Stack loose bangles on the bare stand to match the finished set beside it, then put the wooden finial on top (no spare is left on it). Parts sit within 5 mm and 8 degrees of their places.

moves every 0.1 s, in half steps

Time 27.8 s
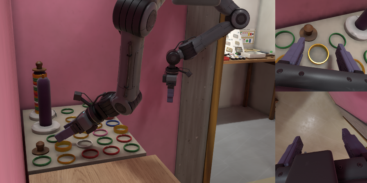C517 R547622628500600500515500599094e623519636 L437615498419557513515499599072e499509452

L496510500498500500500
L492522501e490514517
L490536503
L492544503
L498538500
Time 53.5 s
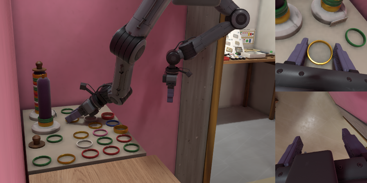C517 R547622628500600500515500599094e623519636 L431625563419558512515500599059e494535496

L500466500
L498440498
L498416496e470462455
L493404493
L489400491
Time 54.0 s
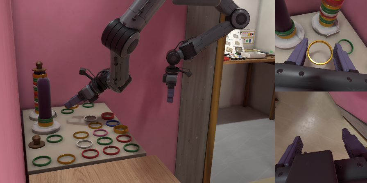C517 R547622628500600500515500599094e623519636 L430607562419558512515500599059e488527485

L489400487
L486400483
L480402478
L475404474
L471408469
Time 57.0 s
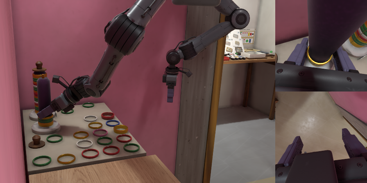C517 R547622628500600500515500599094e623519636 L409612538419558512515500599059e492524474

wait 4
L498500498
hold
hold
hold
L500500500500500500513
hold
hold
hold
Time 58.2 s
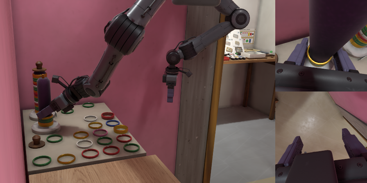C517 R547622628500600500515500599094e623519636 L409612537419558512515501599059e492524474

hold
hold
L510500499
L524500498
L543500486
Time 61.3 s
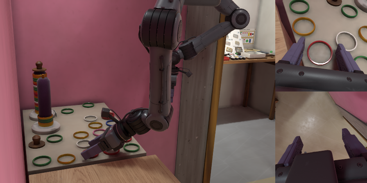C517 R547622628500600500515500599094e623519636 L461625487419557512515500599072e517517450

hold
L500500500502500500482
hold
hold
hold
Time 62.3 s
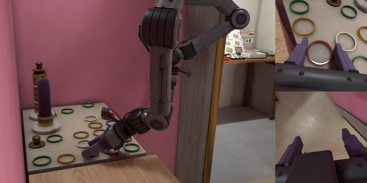C517 R547622628500600500515500599094e623519636 L461624487419558512515500599059e517516449

L483446516
L469428529
L458420540
L452420545
L448422549
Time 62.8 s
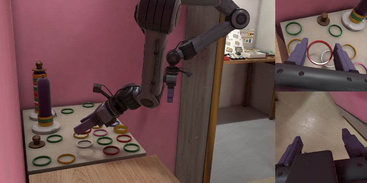C517 R547622628500600500515500599094e623519636 L452604496419558512515500599059e513505442

L447424551e477470492
L445426554e474474497
L443428554
L443428554
L443430556
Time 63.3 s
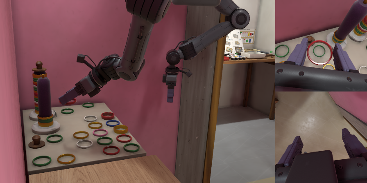C517 R547622628500600500515500599094e623519636 L437583511419557512515500599059e507498441

L441434556
L439436560
L438440562500502500500
L436444562
L436460560
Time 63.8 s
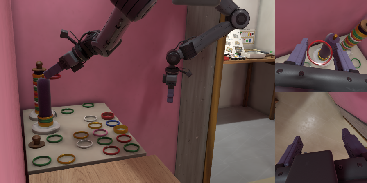C517 R547622628500600500515500599094e623519636 L420566528419557513516500599059e498498446

L439480558
L456500544
L474512527
L489512511
hold
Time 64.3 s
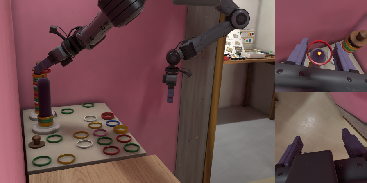C517 R547622628500600500515500599094e623519636 L409566538419557513516500599059e490503454

hold
hold
hold
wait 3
L500516500
L500532500
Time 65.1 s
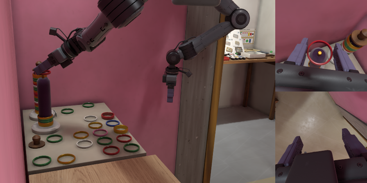C517 R547622628500600500515500599094e623519636 L409568537419558513516500599059e490503454

L500546502
L500560502
L500578500e493528529
L500588500e491532535
L500594500
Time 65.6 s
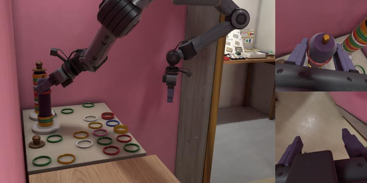C517 R547622628500600500515500599094e623519636 L409588538419557513516500599059e489510461

L502596500
L502588500
L502576500
L502554500
L502532500
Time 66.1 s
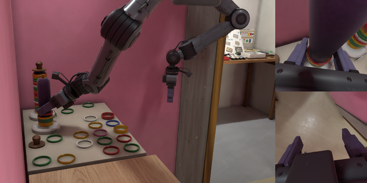C517 R547622628500600500515500599094e623519636 L409609538419557513516500599059e490520472

L500512500
hold
hold
L500500500
L500500500500498500513
hold
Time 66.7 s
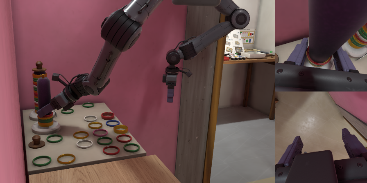C517 R547622628500600500515500599094e623519636 L409610538419557512515500599059e490521473

hold
hold
hold
hold
L502500500
L516500496
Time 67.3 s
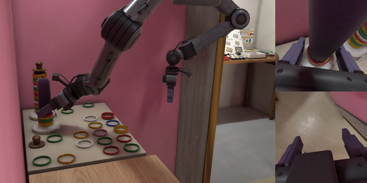C517 R547622628500600500515500599094e623519636 L410609538419557512515500599072e490521473

L536502497
L565504506500502500500
L586506520500504500500
L592510535500506500500
L591512551500506500500
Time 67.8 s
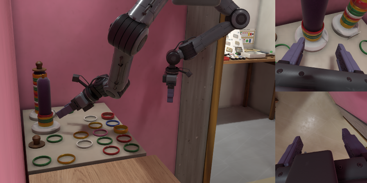C517 R547622628500600500515500599094e623519636 L430611543420558515518500598072e495524470

L585512566500506502500
L579514573500506502500e509536549
L570512578500506500500
L556510577500504500500
L540508560
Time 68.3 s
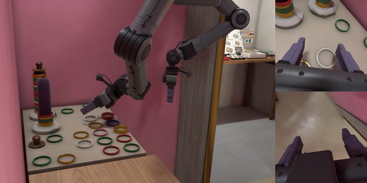C517 R547622628500600500515500599094e623519636 L450614563420557519523500597072e498533484

L524504542500502500500
L510502517
hold
L500500500
hold
hold
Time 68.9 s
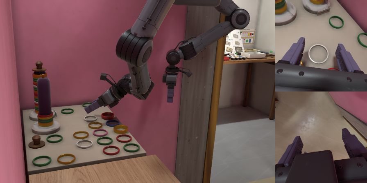C517 R547622628500600500515500599094e623519636 L452615567420557520524500597072e499536488

hold
L494510503
L490522503
L490536503
L494544503
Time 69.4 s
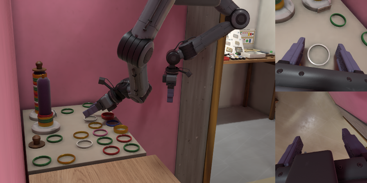C517 R547622628500600500515500599094e623519636 L450621567420557520524500597072e500537491

L498536502
L498522502
L498512498
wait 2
L502500500500500500482
hold
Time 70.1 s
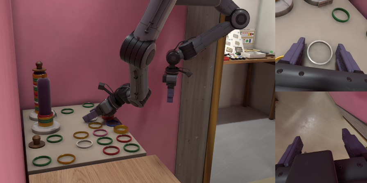C517 R547622628500600500515500599094e623519636 L450625568420557520524500597072e502539493

L500500500
hold
hold
hold
L500498500
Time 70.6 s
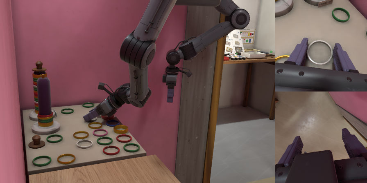C517 R547622628500600500515500599094e623519636 L450625568420557520524500597059e502539493

L500486500
L498470498
L487448491
L474428482498498500500
L465414475e465460453
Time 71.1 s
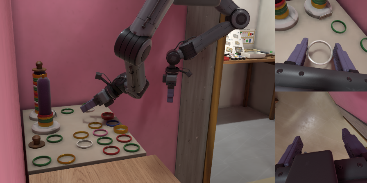C517 R547622628500600500515500599094e623519636 L446611565420558519523500597059e498534487

L461408472500496500500e465456449
L459408470e471456449
L457408470500496502500e477454450
L455408468500496502500e481452450
L455410466500496500500
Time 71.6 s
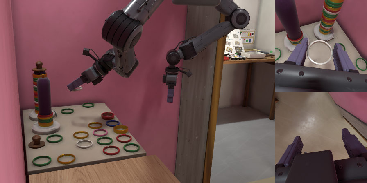C517 R547622628500600500515500599094e623519636 L434585556420557516520500598059e490521472

L450414463500496500500
L448416461500496500500
L444420459500496500500
L437430456502496500500
L435458452
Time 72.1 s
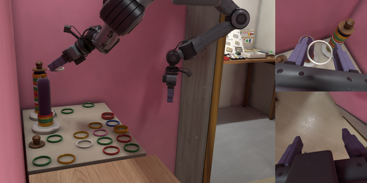C517 R547622628500600500515500599094e623519636 L420565546419557513516500599059e491508458

L439486454500498500500
L454506464
L472516479
L487514491
hold
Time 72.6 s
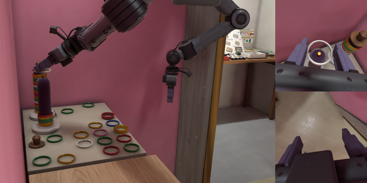C517 R547622628500600500515500599094e623519636 L409566538419557512515500599059e492506454

hold
hold
L500514500
L500530500
L500544500
L500556500
